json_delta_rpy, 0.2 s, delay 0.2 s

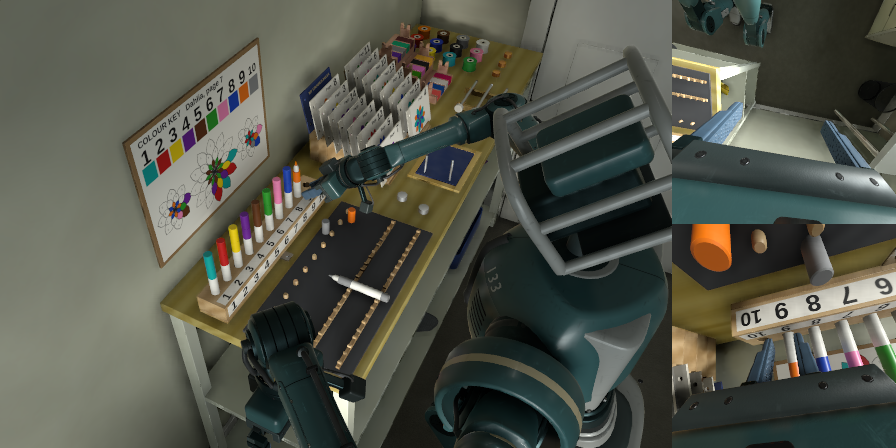R 614 -271 70, 74 0 -67, 0 100 0, 28. L 295 343 259, 0 0 -100, 0 100 0, 110. Base. Camera 61 661 1022, 33 -63 -70, -88 -47 0

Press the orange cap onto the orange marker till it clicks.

{"right": {"position": {"x": -34.2, "y": -6.4, "z": -3.5}, "rotation": {"roll": -0.3, "pitch": 4.5, "yaw": 0.0}}}
